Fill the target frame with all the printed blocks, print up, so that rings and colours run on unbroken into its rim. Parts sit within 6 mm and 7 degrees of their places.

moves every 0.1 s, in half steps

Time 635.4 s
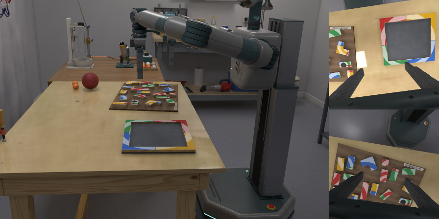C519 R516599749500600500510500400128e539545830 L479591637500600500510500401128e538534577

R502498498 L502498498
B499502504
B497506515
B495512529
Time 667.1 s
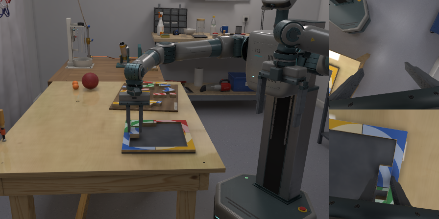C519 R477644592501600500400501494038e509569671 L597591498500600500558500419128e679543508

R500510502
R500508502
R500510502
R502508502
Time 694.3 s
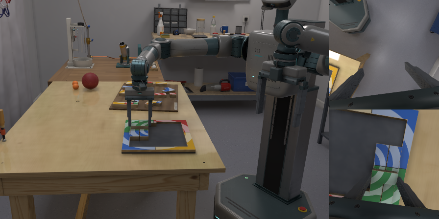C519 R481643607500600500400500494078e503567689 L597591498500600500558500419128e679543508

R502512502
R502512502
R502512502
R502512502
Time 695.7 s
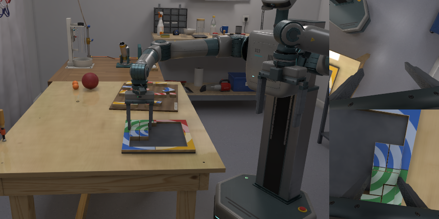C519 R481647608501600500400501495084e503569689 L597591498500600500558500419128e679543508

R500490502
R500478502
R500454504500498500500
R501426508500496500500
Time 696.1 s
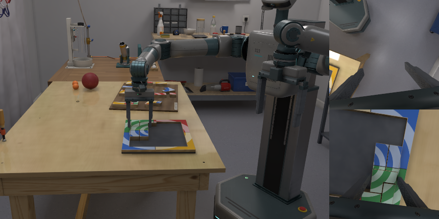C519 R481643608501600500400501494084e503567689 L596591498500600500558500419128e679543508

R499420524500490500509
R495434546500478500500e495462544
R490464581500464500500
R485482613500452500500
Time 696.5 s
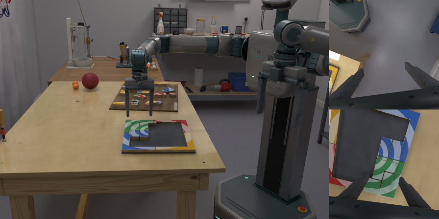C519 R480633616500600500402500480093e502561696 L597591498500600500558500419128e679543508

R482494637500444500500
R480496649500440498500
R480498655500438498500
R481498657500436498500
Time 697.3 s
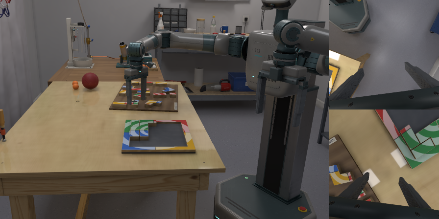C519 R472633667500600499441500419093e506561743 L596591498500600500558500419128e679543508

R482498649502436500500
R483498641500438498500
R485500627500440498500
R487504609502444500500
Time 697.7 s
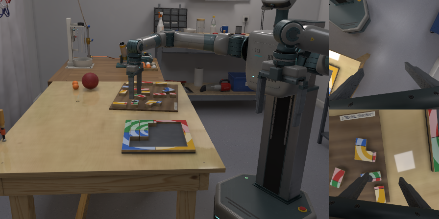C519 R469633691501600499474499404093e514562762 L596591498500600500558500419128e679543508

R490512585502450500500
R492520564502460500500
R497524542500472500500
R499522524500484500500
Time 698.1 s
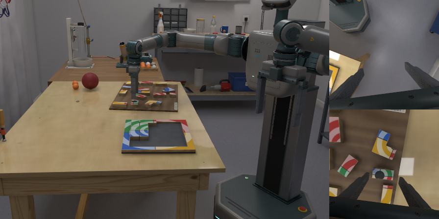C519 R468636701501600500496500400093e518564769 L596591498500600500558500419128e679543508

R501512512
hold
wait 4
R502498498
R502498496
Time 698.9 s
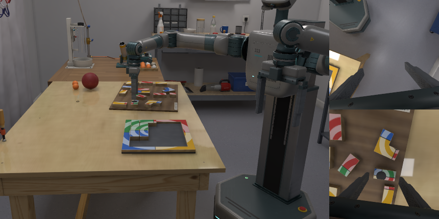C519 R468638702500600500498500400093e519564770 L596591498500600500558500419128e679543508

hold
hold
hold
hold
R502510500
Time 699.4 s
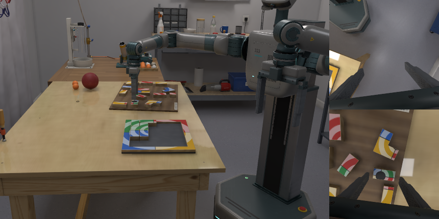C519 R468638702500600500498500400093e519564770 L596591498500600500558500419128e679543508

R504522500
R504538502e495506493
R502544502e495508491
R500540502e495504493
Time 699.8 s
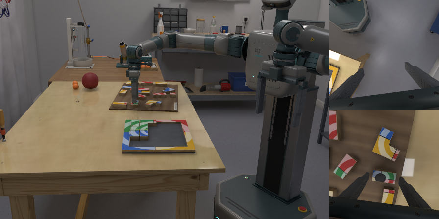C519 R468643702501600500498500400093e518565770 L596591498500600500558500419128e679543508

R502530500e497508494
R502516500e496502496
R502504500500500500473e497504494
R502500500
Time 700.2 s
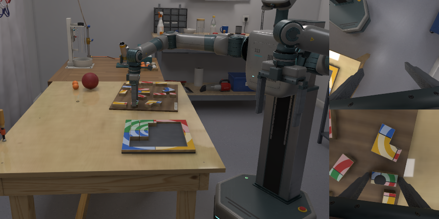C519 R468647702501600500498500400093e518566769 L596591498500600500558500419128e679543508

hold
hold
R502496500
R502484500
R502468500
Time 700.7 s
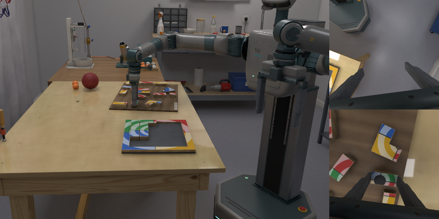C519 R468647702501600500498500400078e518566769 L596591498500600500558500419128e679543508

R502442500
R502424496500504500500
R506432483500516500500
R512456465502534500500
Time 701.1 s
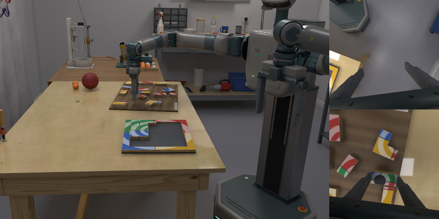C519 R468636701501600500495500400078e518564770 L596591498500600500558500419128e679543508

R520480436502558500500
R527492409502580500500e467494442
R536496385500596500500e459490423
R539498372500604500500
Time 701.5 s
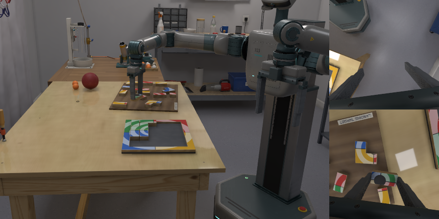C519 R472634687501600501455501411078e513562761 L596591498500600500558500419128e679542508

R540498368498608502500
R540496366498610502500
R542498366498612502500
R542498364498612500500
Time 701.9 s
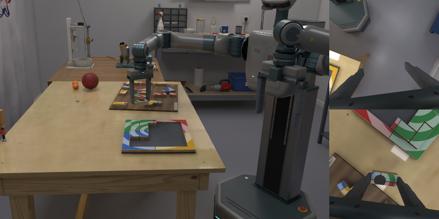C519 R478634665500600500411500455078e506562745 L596591498500600500558500419128e679543508

R540498364500612500500e470496382
R540498364500612500500e474496376
R540498366500612502500e481496375
R540498366498610502500e487500374
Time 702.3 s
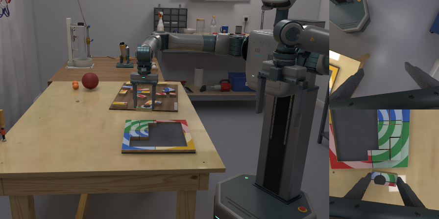C519 R485634641501600501402501520078e502561724 L596591498500600500558500419128e679542508

R540498368498610502500e493502372
R540496370498610502500e499496369
R536496379500610500500
R533498391500608500500
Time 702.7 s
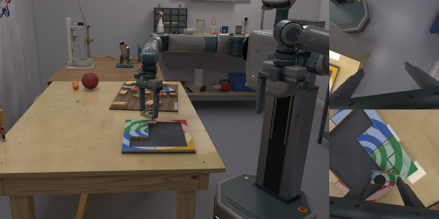C519 R492634619501600500434500575078e501561703 L596591498500600500558500419128e679543508

R527504409500600502500
R523512426498588502500
R516522450498566502500
R512530467498548500500
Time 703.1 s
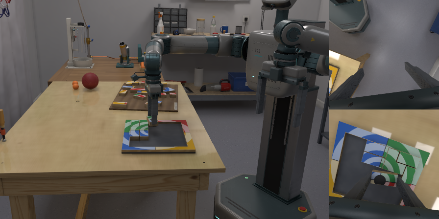C519 R495636606501600500477500597078e503562690 L597591498500600500558500419128e679543508

R506530483500528500500
R503522492
hold
R502502502
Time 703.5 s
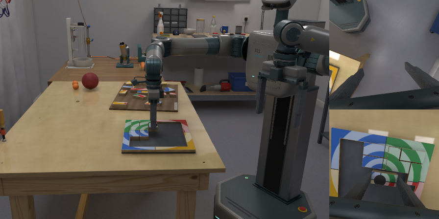C519 R496640602501600500494500600078e504564687 L596591498500600500558500419128e679543508

hold
hold
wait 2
R502498502500502500500
R500498502
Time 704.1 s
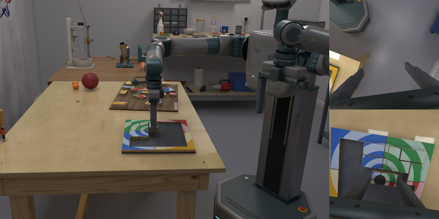C519 R497641602501600500494500600078e504564687 L597591498500600500558500419128e679543508

R498500504
R496504504500502500500
R498508504
R500510502
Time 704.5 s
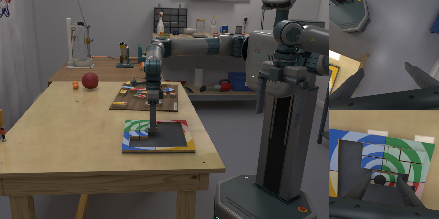C519 R496642602501600501495500600078e504565687 L597591498500600500558500419128e679543508

R502512502
R502512502
R500512502
R500512502
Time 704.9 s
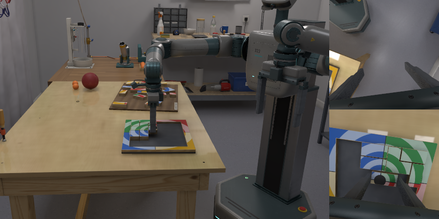C519 R496644602501600501495499600078e504566686 L597591498500600500558500419128e679543508

R500512502
R502512502
R502512502
R502510502
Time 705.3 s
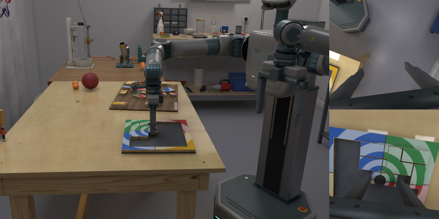C519 R496646602501600501495499600078e504567686 L597591498500600500558500419128e679543508

hold
hold
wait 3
R499500506
hold
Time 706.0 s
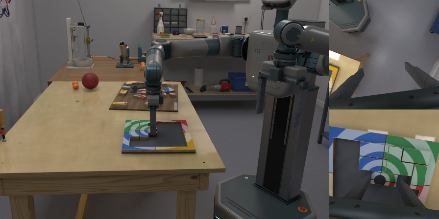C519 R496647602501600500495500600078e504568686 L597591498500600500558500419128e679543508

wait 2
R502500504
hold
R502500504500500500500
R502500504500500500510
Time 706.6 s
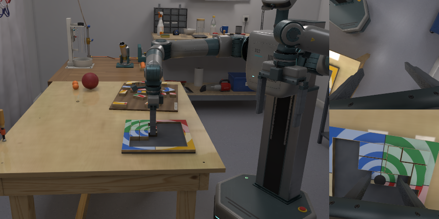C519 R496647603500600500495500600078e504568687 L597591498500600500558500419128e679543508

R500500504500500500506
hold
hold
hold
hold
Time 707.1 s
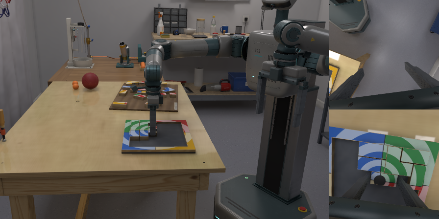C519 R496647603500600500495500600084e504568687 L596591498500600500558500419128e679543508

R502490500
R502478502
R502454504
R499426508
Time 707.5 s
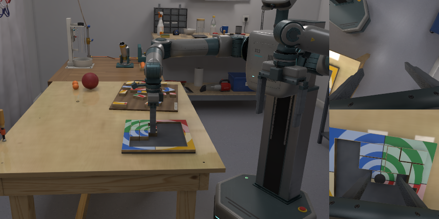C519 R496643603500600500495500600084e504566687 L597591498500600500558500419128e679543508

R497418524500504500469
R492434551500508500500
R488462587500512500500
R482484621500516500500
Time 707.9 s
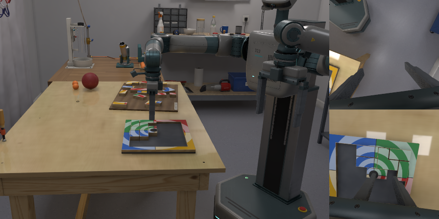C519 R494633612500600500500500600053e502560695 L597591498500600500558500419128e679543508

R479494646500520500500e490496634
R477498660500522498500e498498651
R476498666500522498500e508494654
R476500668500520498500
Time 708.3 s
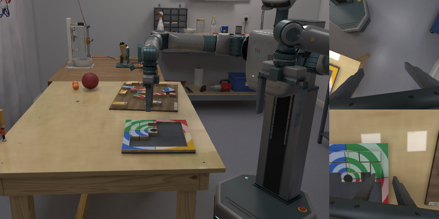C519 R491633635500600499511501599053e501559720 L597591498500600500558500419128e679543508

R476500668502520498500
R476498668502522498500
R476498668502522500500
R476498668500522500500
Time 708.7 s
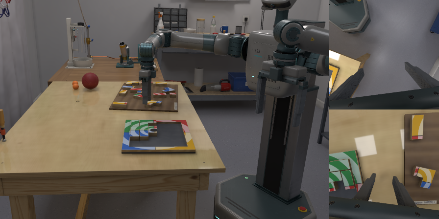C519 R486633664500600500523500597053e507560746 L596591498500600500558500419128e679543508

R478498669500522500500
R476498668502522498500e564502622
R476500668502522498500
R476500666502522500500
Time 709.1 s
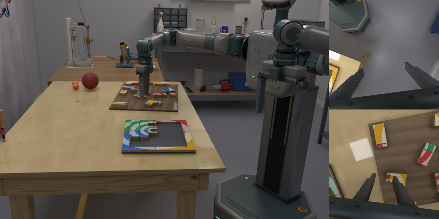C519 R482633692500600499535500594053e518561769 L596591498500600500558500419128e679543508

R479500661502522500500
R480498653502520500500
R482500637502520500500
R484504617500518500500
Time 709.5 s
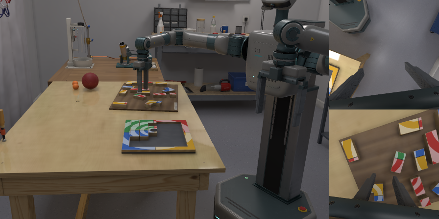C519 R478633721500600500548500588053e531563785 L596591498500600500558500419128e679543508

R489512591500516500500
R492520566502514500500
R495524542502510500500
R499520524
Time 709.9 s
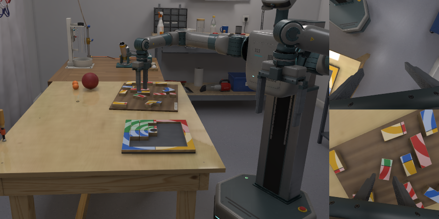C519 R476637732501600500555500584053e536564791 L596591498500600500558500419128e679543508

R501512512
hold
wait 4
R502498498
R502496496
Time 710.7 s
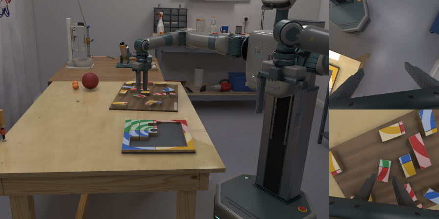C519 R476638733501600500555500584053e537565791 L596591498500600500558500419128e679543508

hold
hold
hold
R502508498
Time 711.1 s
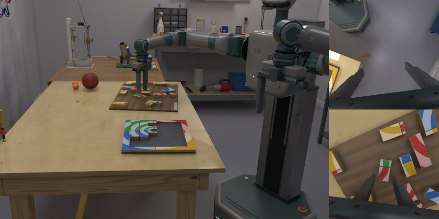C519 R476638732501600500555500584053e537565791 L596591498500600500558500419128e679543508

R500522498
R500536498
R500544498
R502538498
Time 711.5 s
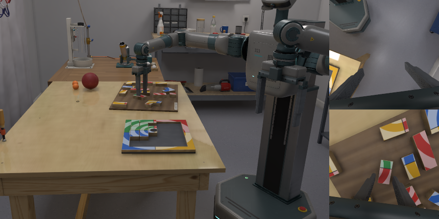C519 R476644732501600500555499584053e536565791 L596591498500600500558500419128e679543508

R502530500
hold
R502506500500502502473
hold
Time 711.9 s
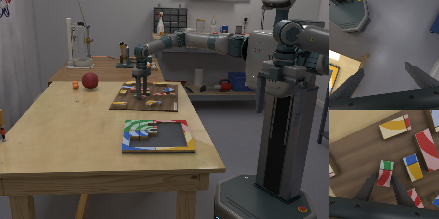C519 R476647732500600500555500583039e536566790 L596591498500600500558500419128e679543508

hold
R502498500500500500500
R502496500
R502486500
R502470500
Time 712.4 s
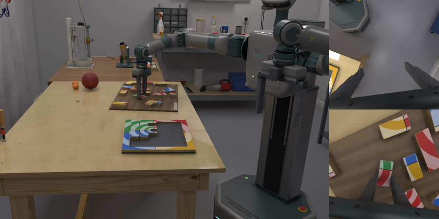C519 R476647732500600500555500583038e536566790 L596591498500600500558500419128e679543508

R502442500
R504424496
R506432481500496500500
R513458459500492500500
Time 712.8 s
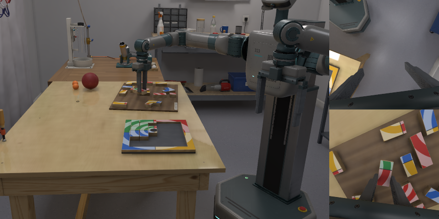C519 R476636731500600500555500583038e537565791 L596591498500600500558500419128e679543508

R519480424500486500500
R527492394500484500500e450490450 Le496502500
R534496367500480500500
R540496354500478500500
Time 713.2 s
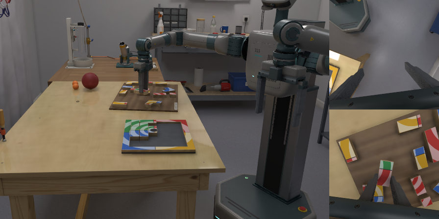C519 R479634718500600500549500587038e530563784 L596591498500600500558500419128e679543508

R542498346500476500500
R542498346498476498500
R540498346498476498500e428488391
R540498346498478500500
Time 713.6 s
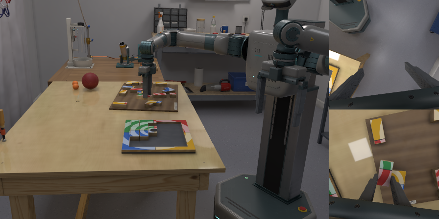C519 R486634689501600501535499594038e517562768 L596591498500600500558500419128e679543508

R541496344498478500500
R541496344498476500500
R543498344498476500500
R540498346498476500500
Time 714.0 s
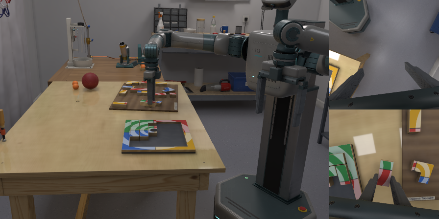C519 R493634663501600501521499598038e507561746 L596591498500600500558500419128e679543508

R540498348498478502500e463496353
R540498352498478502500e472496350
R539498362498476502500e482494359
R535498373498476500500 Le496498502
